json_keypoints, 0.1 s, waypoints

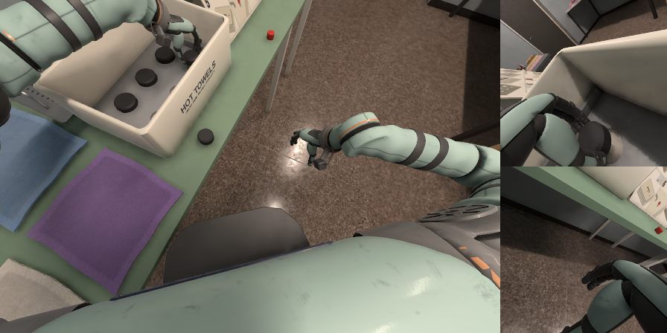R 345 -241 750, -20 0 -98, 95 26 -19, 73, tips 12 -3 104, 18 82 105, 3 82 106. L 670 30 846, 0 0 -100, -63 77 0, 38, tips 13 -12 105, 18 -63 105, 4 -62 105. Base. Camera 180 -16 1238, 29 -12 -95, -22 -97 5
{"right": {"points": [368.7, -241.0, 867.3, 301.1, -252.9, 758.6, 388.7, -228.8, 740.9], "thumb": [12.5, -3.5, 104.5], "index": [17.7, 81.7, 105.0], "middle": [3.4, 81.7, 105.7]}, "left": {"points": [669.6, 29.8, 965.9, 651.7, 52.5, 845.9, 688.2, 7.8, 845.9], "thumb": [13.3, -12.3, 104.5], "index": [17.6, -63.0, 105.3], "middle": [3.8, -62.1, 105.4]}, "base": [0.0, 0.0, 0.000]}

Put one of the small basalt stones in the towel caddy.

{"right": {"points": [368.6, -240.6, 867.5, 300.4, -252.8, 758.8, 389.3, -228.4, 740.8], "thumb": [12.6, -3.5, 104.5], "index": [17.7, 82.4, 105.3], "middle": [3.5, 81.9, 105.7]}, "left": {"points": [669.0, 28.7, 951.2, 655.8, 45.3, 831.1, 683.1, 12.0, 831.2], "thumb": [14.7, -27.2, 102.4], "index": [17.1, -54.0, 103.5], "middle": [3.3, -57.6, 104.2]}, "base": [-0.3, 0.5, -0.001]}
